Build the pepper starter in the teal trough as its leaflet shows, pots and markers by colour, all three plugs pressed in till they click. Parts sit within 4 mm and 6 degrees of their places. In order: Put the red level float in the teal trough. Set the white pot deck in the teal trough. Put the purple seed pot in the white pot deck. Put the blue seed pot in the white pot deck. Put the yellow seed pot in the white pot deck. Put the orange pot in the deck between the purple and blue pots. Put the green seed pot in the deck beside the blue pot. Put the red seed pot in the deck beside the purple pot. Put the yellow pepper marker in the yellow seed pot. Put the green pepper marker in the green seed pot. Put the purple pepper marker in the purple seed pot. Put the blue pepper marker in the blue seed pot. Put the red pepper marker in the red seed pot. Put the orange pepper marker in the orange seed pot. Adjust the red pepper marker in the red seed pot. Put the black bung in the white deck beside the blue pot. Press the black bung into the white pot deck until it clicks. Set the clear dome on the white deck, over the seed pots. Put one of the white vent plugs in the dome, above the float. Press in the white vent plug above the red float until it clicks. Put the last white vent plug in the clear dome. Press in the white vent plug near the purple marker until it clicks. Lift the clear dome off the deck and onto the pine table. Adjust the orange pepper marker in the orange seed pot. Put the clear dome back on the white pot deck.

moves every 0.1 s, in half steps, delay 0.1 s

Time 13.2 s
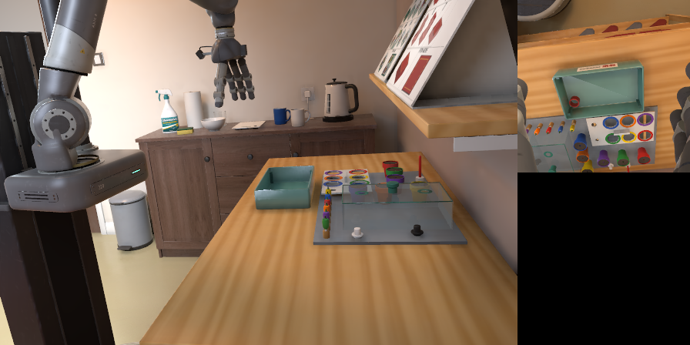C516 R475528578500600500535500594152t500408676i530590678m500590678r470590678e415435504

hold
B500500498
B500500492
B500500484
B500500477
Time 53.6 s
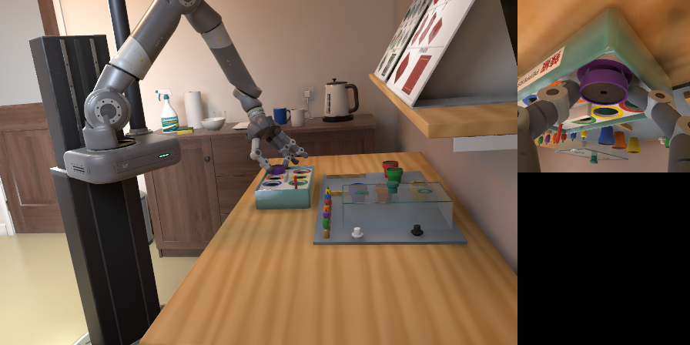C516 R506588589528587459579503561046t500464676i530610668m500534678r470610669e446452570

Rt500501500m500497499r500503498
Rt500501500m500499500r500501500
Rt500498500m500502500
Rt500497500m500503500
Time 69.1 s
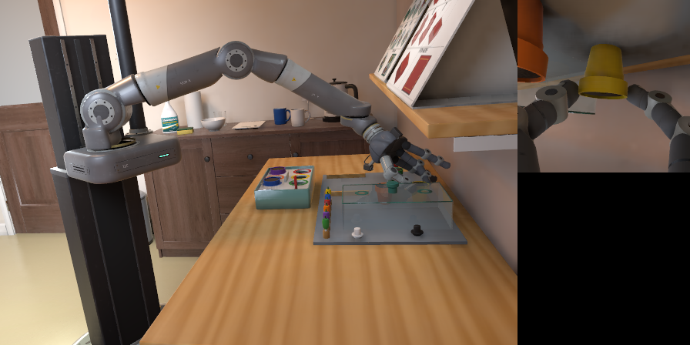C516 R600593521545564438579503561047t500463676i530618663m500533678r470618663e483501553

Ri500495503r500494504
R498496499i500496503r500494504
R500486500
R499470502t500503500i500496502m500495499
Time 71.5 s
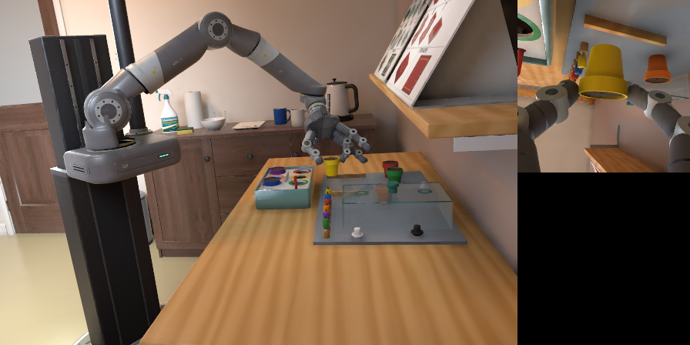C516 R546578556504564424600503508047t500463676i530609668m500533678r470609668e467478577

R480500513500536500500
R481500511500538500500
R483502512499536502500
R483500512499536502500
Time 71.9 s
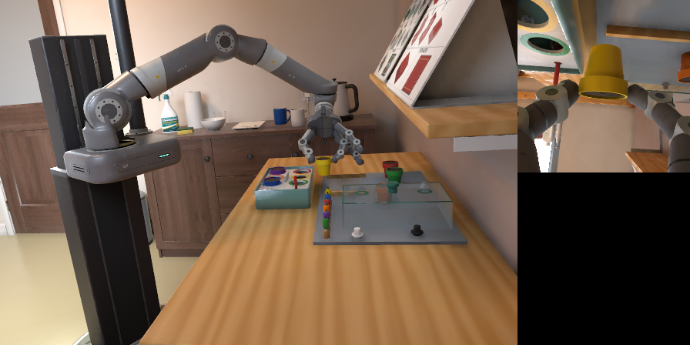C516 R542578560482564426598503479047t500463676i530609668m500533678r470609668e471487580

R480500513500536500500
R480500510500536500500
R479500511499536502500
R479500511499538502500
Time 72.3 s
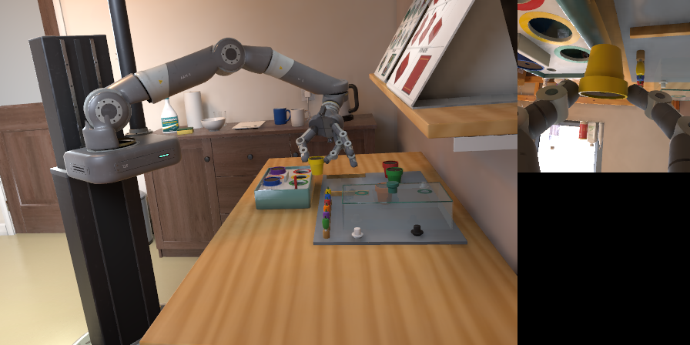C516 R537578563463564433588503453047t500463676i530609668m500533678r470609668e474498580

R479500511500538500500
R477500513500536500500
R475500513500536500500
R473502515502536501500
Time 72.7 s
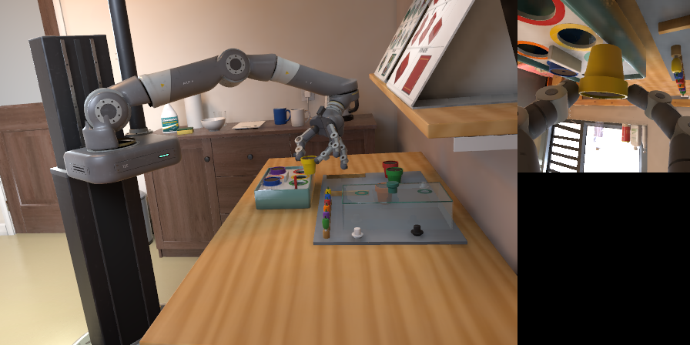C516 R531578567444564448569502428047t500463676i530609668m500533678r470609668e478507578

R473502512502532501500
R477500510499524502500
R483502509499516502500
R489508504500510500500
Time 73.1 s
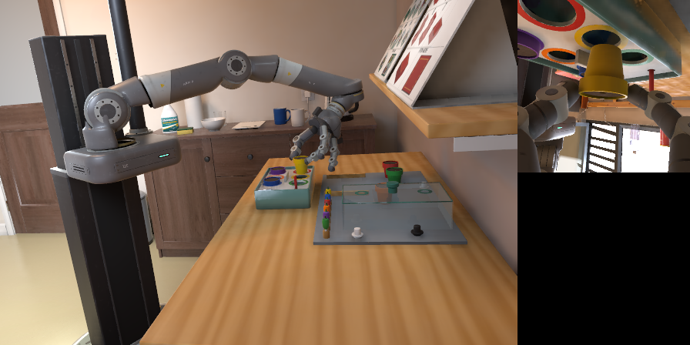C516 R526579570435564460554503416047t500463676i530609668m500533678r470609668e479508576

R494506501
hold
hold
hold
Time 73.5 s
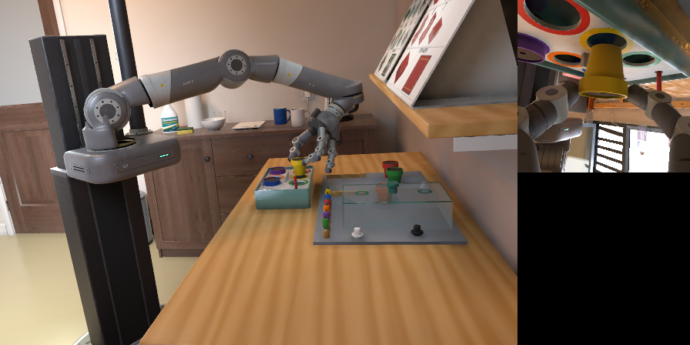C516 R526580570434564461553503415047t500463676i530609668m500533678r470609668e479507575

R498510499
R497522498
R497532498
R500534497
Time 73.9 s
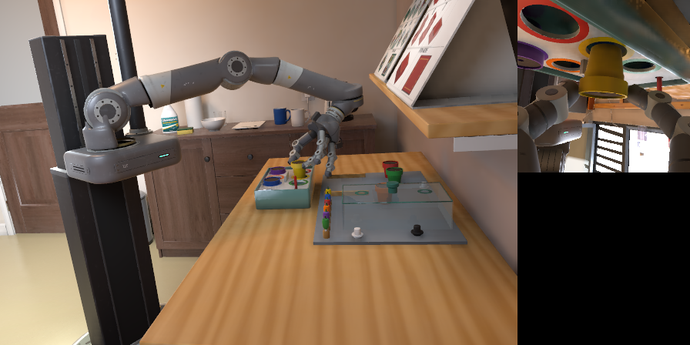C516 R525583570434564461553503415047t500463676i530609668m500533678r470609668e479508575

R500530500
R500524500
R500512500
hold
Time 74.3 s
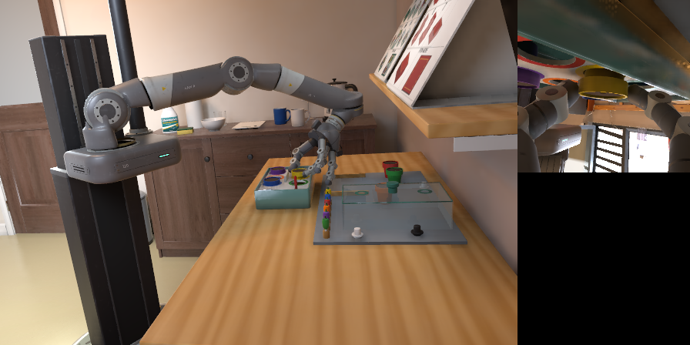C516 R525589570434564461553503415047t500463676i530609668m500533678r470609668e480512575

hold
R500500500t500502499i500501500m500497499r500501500
Rt500501500m500499500
Rt500499500i500499500m500501500r500499500
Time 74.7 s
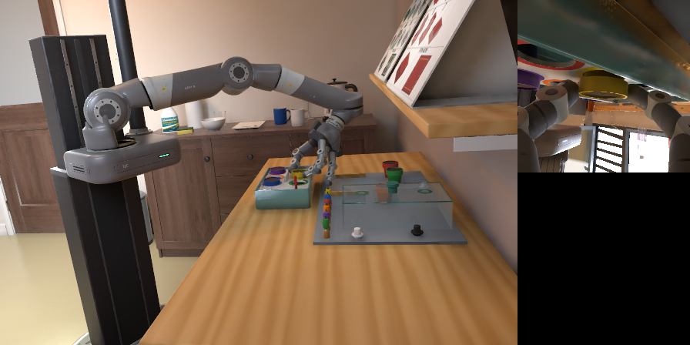C516 R525589570434564461553503415048t500463676i530610668m500534678r470610668e480512575

Rt500498500i500499500m500502500
Rt500497500m500503500
Rt500497500
Rt500498500i500505497m500502500r500506497
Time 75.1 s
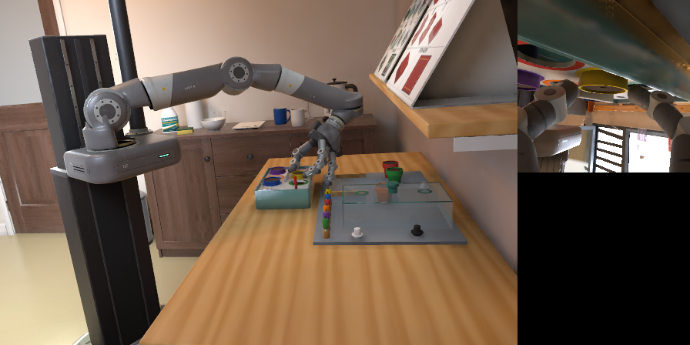C516 R525589570434564461553503415053t500460676i530609668m500537678r470608668e480512575

Rt500499500i500509494r500508495
Ri500509494m500501500r500510494
Ri500509494r500510493
Ri500507495r500508494
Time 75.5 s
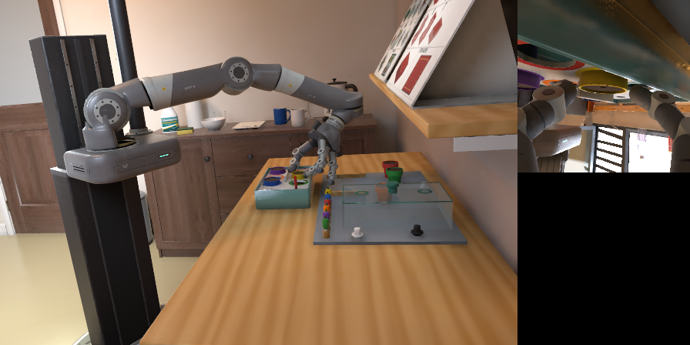C516 R525589570434564461553503415055t500460676i530618662m500537678r470618662e480512575

Ri500505496
Rr500502498
R500498500i500501499
R500488500i500502498r500501499
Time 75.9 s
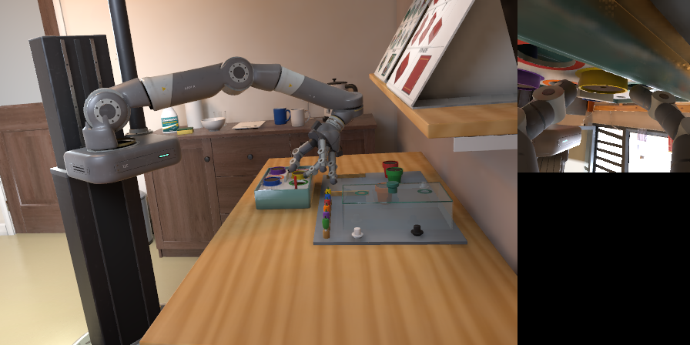C516 R525589570434564461553503415055t500460676i530623659m500538678r470624658e480512575

R501476498t500497500m500504500
R504470495500498500500
R510472490503492500500t500497500
R521482483502482497500
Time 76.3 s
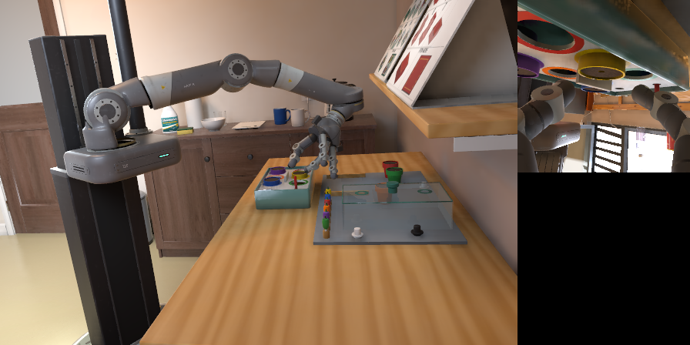C516 R526584569435564460554503416060t500458676i530623659m500541678r470624657e480510575

R528492476502474497500
R531496473504468495500
R531496473504466495500e494466495
R529496475504464495500
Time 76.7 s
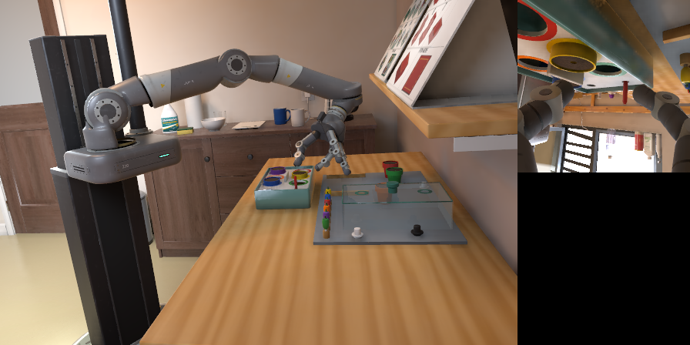C516 R533582563448568448572503431061t500457676i530623659m500541678r470624657e479505575

R529500475506464495500
R527500478506464495500
R525496477506466495500
R524496478506466495500
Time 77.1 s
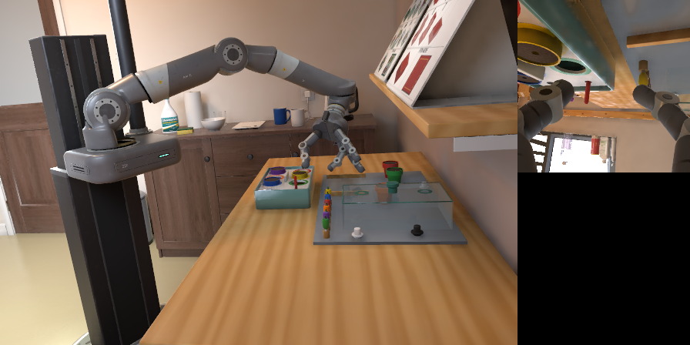C516 R539582558463571440587504451061t500457676i530623659m500541678r470624657e477498574

R525498477505464496500
R524498478507464498500
R525498477507464498500
R524498475507464498500
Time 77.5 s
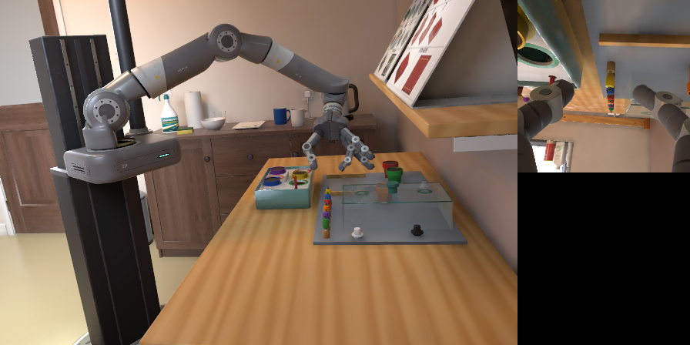C516 R545582553481574436597504476061t500457676i530623659m500541678r470624657e474488572

R524498475507466498500
R527498475507466498500
R529498472507464498500
R529498472507464500500
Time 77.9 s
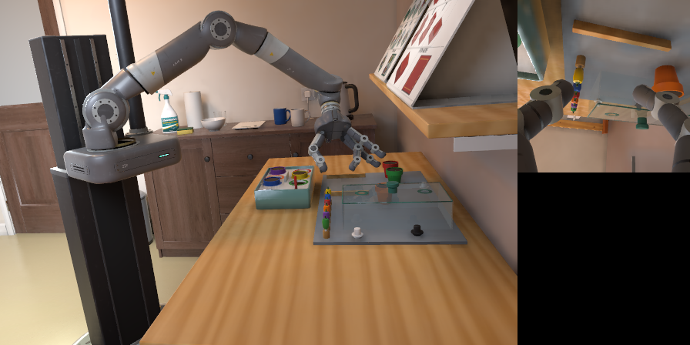C516 R552582547499578437600503503061t500457676i530623659m500541678r470624657e471479567

R529498472507466500500
R536498467507466500500
R540498460507468500500
R555498449504478501500
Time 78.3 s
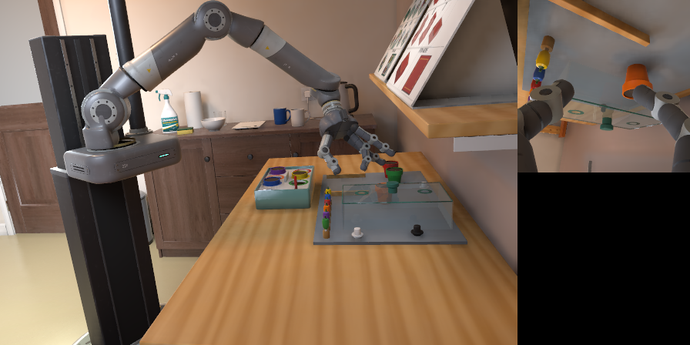C516 R560582540515581443595504530061t500457676i530623659m500541678r470624657e469472560

R569500440503490500500
R569506442
R558510451
R537514468
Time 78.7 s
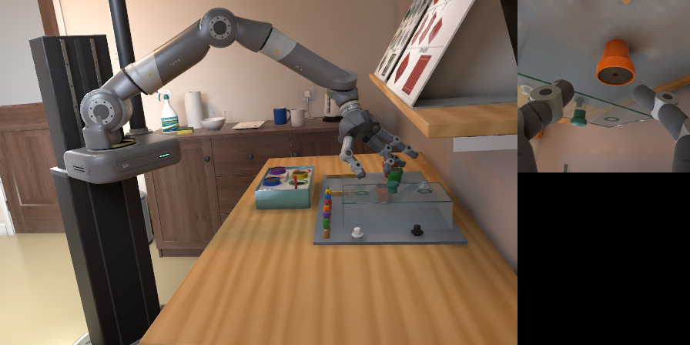C516 R574583528518582446593504537061t500457676i530623659m500541678r470624657e474478552

R519516482
R508510493
R501504498
hold
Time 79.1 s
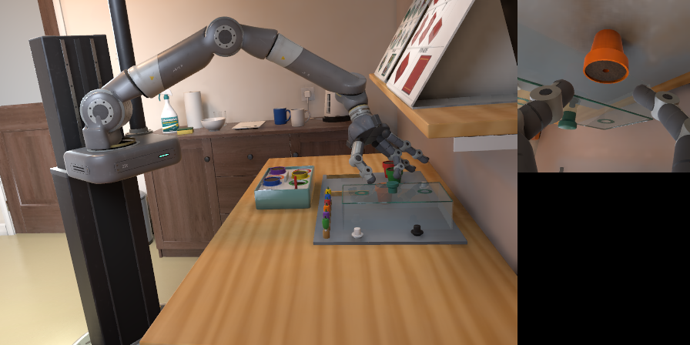C516 R578585524519582446593503537061t500457676i530623659m500541678r470624657e477484550

hold
R500506500
R500514500
R499522502
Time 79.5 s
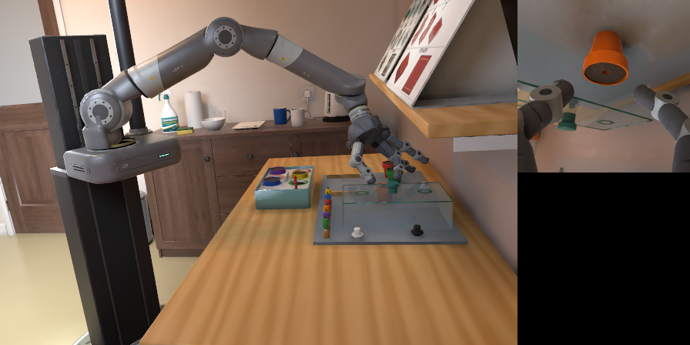C516 R578586524519582446593503537061t500457676i530623659m500541678r470624657e477485550

R499524502i500502498
R500522500t500503499i500500499m500495499r500498502
R501516498t500502500i500502498m500498500r500500499
R498508499t500503500i500502498m500496500r500498501
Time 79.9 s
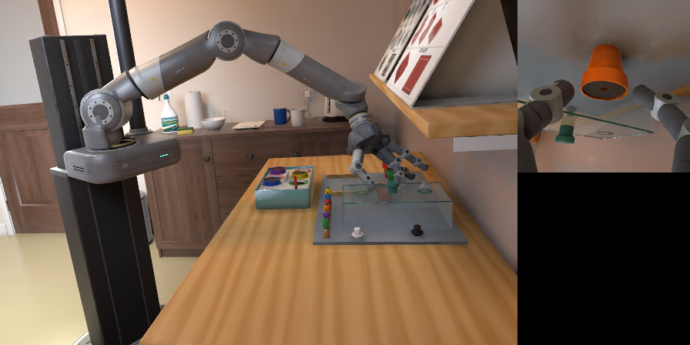C516 R578591525519582446593503537059t500458676i530621661m500539678r470624658e478487550

Rt500501500i500503497m500501500r500501499
Ri500505496m500501500r500505496
Rt500504500m500496500r500505495
hold
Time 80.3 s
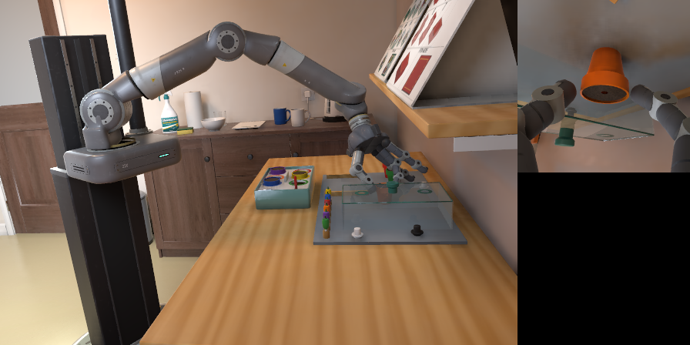C516 R578592525519582446593503537057t500459676i530620661m500539678r470623658e479488550

Rt500505500
Rt500505500m500496500
Rm500496500
Rt500501500i500501499r500499501
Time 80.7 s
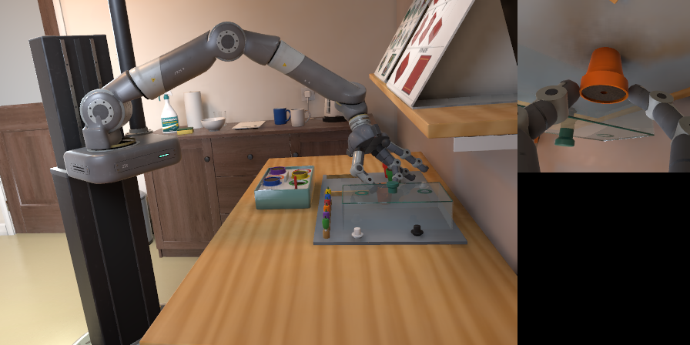C516 R578592525519582446593503537048t500463676i530623659m500535678r470624657e479488550

Rt500502500i500498502m500495499r500496504
Rt500503500i500495504m500493499r500494505
Rt500504499i500495504m500494499r500492506
Ri500496503r500492506
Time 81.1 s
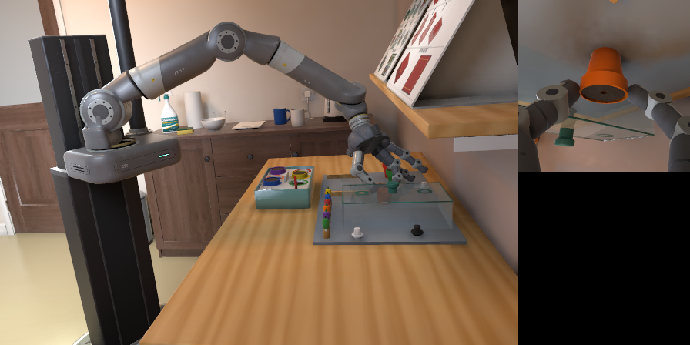C516 R578592525519582446593503537047t500463676i530617664m500534678r470619662e479488550

Rr500493505
R500498500
R496488502i500503498r500495504
R487478507
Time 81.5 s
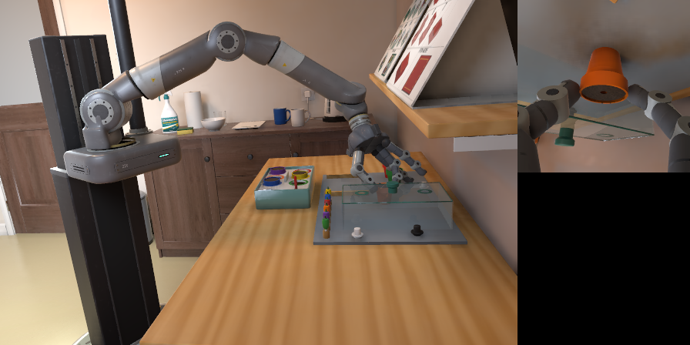C516 R577592525519582446593503537047t500464676i530612667m500534678r470612666e479488550

R465474523
R442476539
R424474550m500495499e459434517
R416476554499502502500
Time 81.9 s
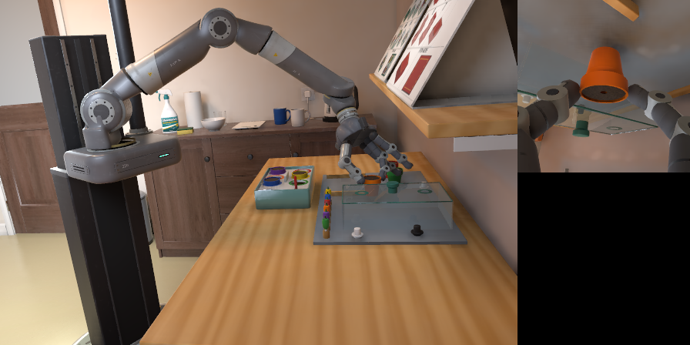C516 R566586533520582446593502537047t500464676i530615665m500534678r470610669e471474553

R421478550500518503500t500503500i500501499
R434482547500534503500
R449486537500546503500
R460490530500554500500
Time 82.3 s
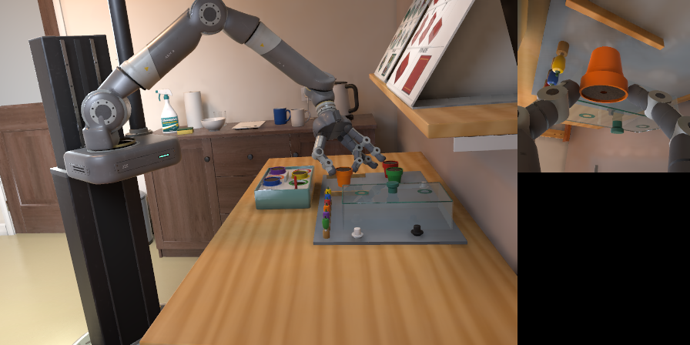C516 R552582542510582443598503521047t500464676i530613667m500534678r470609669e466469558

R465490526500558500500
R469492524500558503500
R470492522500558503500
R471492518500558503500t500503499i500504497r500501499
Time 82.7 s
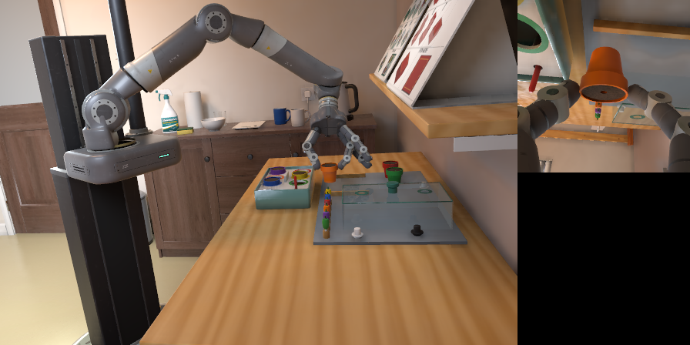C516 R543579547485582445598503478047t500464676i530612667m500534678r470609669e469474563

R473492519500558500500
R474492518500558500500
R472492517502556501500
R473492515502556501500
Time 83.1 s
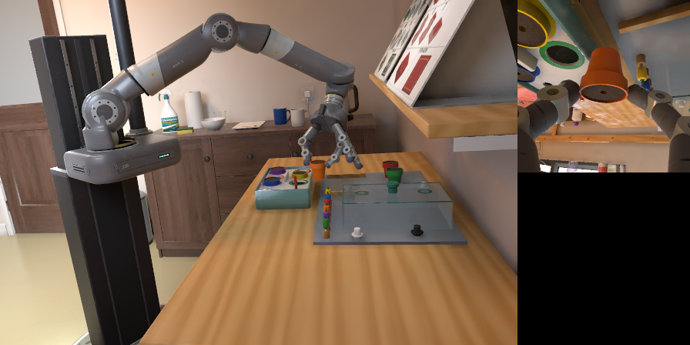C516 R537578552463582456579503438047t500464676i530615665m500534678r470610668e473481563

R473492515499558502500
R473492515499556502500
R472494514502556501500
R470492512502556501500
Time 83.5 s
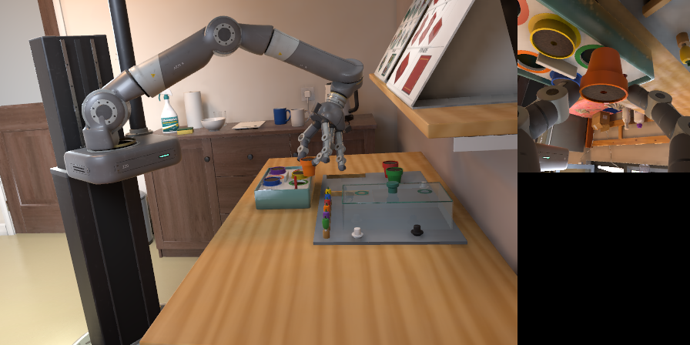C516 R530576556447582479540503408047t500464676i530616665m500534678r470610668e475483559

R472492514500556500500
R471492515500556500500
R469492514502556501500e484464468
R469490514503556500500e479456469
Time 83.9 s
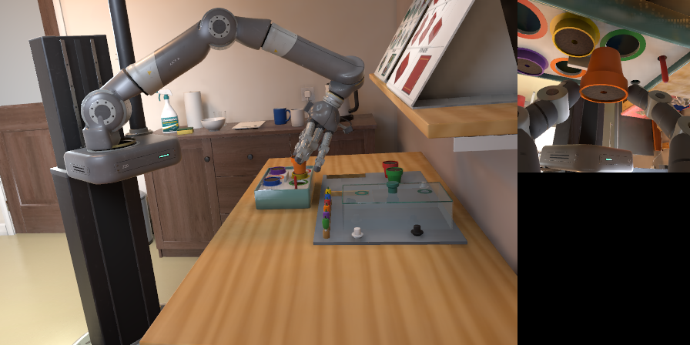C516 R524574560442582500503503400047t500464676i530616665m500534678r470610668e474479555

R469492514501556498500e473452477
R467492517500556500500
R464492518500556500500
R463494519500556500500
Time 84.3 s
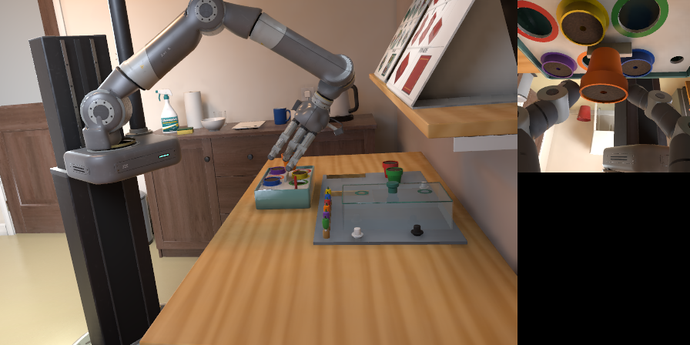C516 R517573564448582525460503408047t500464676i530616665m500534678r470610668e468469549

R459498521500556500500
R457504523500554500500
R461512521500550500500
R467520517500542500500
